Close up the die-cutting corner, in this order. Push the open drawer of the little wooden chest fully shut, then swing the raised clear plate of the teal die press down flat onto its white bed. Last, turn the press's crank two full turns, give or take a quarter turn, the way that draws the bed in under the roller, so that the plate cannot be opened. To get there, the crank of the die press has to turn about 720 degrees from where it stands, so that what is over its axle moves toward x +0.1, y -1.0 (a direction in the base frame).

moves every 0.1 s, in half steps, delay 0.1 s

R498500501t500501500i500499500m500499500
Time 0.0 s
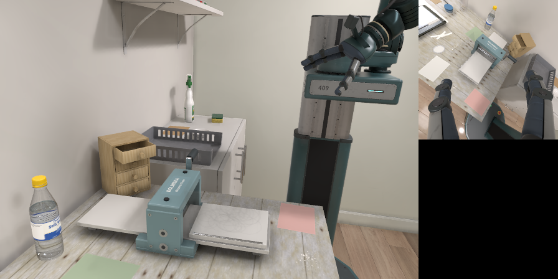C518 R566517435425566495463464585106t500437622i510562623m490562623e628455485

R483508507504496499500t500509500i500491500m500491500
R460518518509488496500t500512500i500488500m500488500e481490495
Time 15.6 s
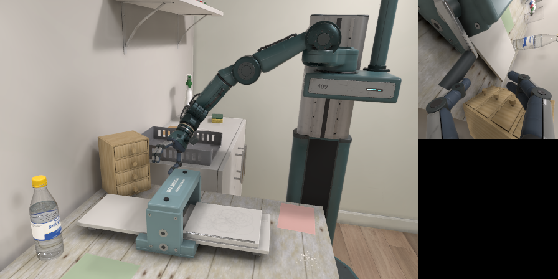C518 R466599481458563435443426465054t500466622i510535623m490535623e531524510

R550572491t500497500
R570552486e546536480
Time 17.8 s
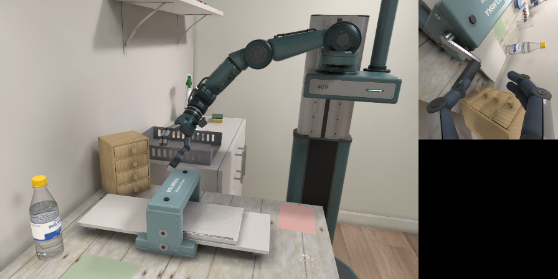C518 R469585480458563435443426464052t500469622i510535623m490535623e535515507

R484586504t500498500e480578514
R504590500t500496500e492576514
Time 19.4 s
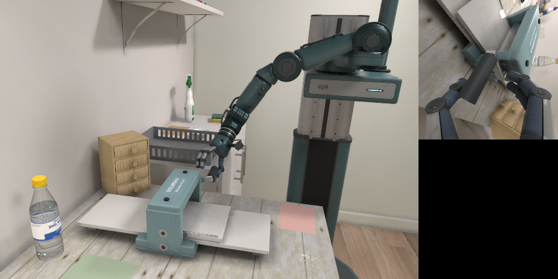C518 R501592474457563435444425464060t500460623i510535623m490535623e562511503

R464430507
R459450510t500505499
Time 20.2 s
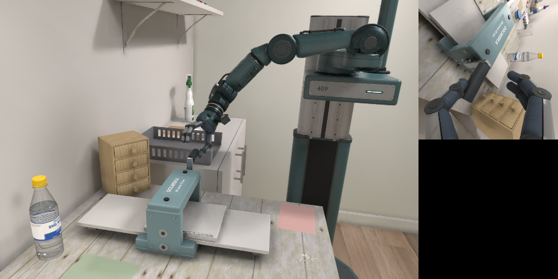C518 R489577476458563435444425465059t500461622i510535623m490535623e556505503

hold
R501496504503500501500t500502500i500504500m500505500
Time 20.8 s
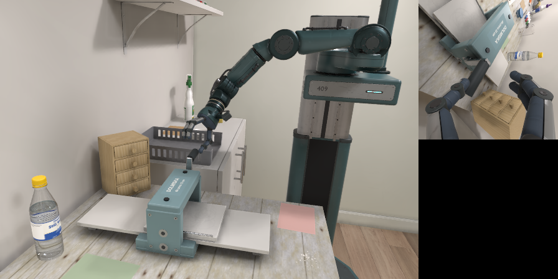C518 R491573479458567439443428460061t500463622i510539623m490539623e559496503

R521432533526500494500t500475500i500522500m500522500
R519432531526500494500
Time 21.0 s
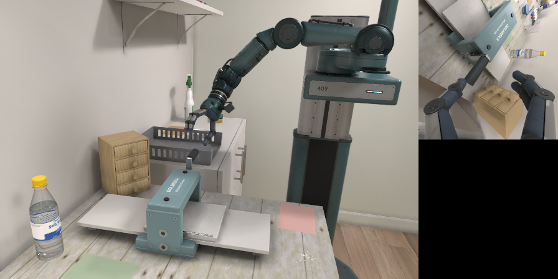C518 R494566483459574446442434453084t500451623i510550624m490549624e562486503

R514446525520500497500m500509499
R508464516514498497500t500497500i500503500
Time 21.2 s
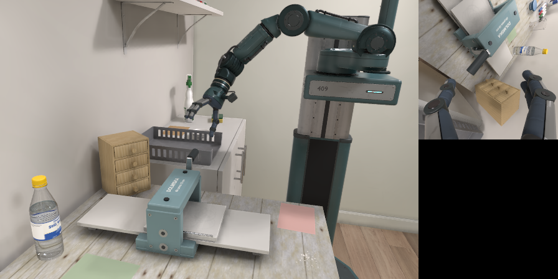C518 R496559486460579453440439448106t500438622i510561623m490561623e564479503

R505482509507498497500m500501500
Rt500499500
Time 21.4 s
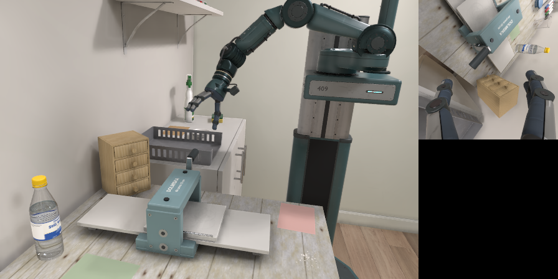C518 R497556487461581456440442445106t500437622i510563623m490562623e564477502

hold
R498500501
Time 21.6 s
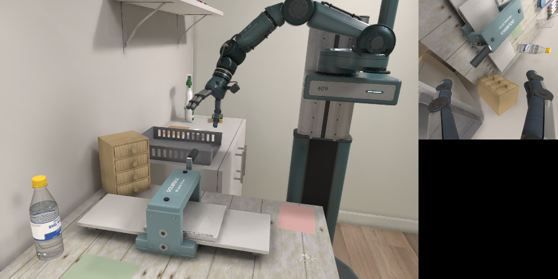C518 R497556487462582456440442444106t500436622i510563623m490563623e564477502

hold
hold
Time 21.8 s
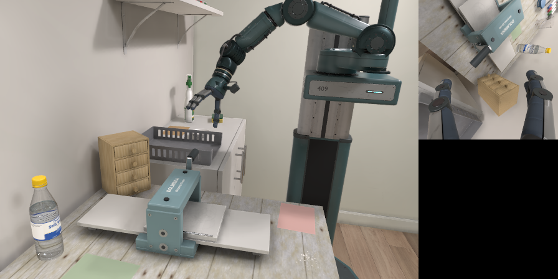C518 R497556487462581456440442444106t500436622i510563623m490563623e564477502

hold
hold
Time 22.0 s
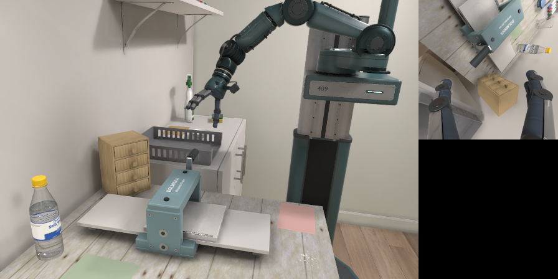C518 R497556487462581456440442444106t500436622i510563623m490563623e564477502

hold
hold
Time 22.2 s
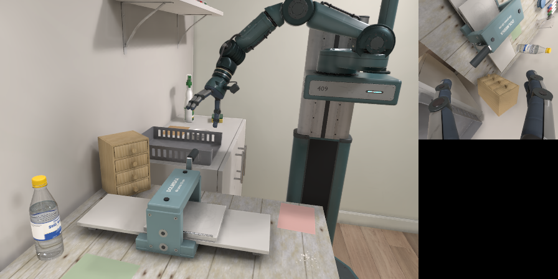C518 R497556487462581456440442444106t500436622i510563623m490563623e564477502

hold
hold
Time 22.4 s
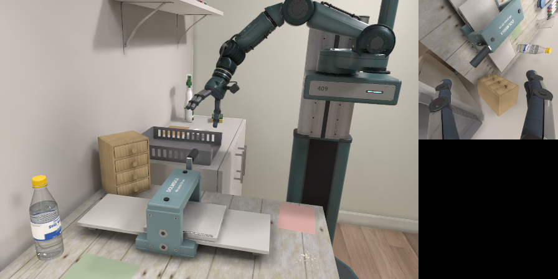C518 R497556487462581456440442444106t500436622i510563623m490563623e564477502

done
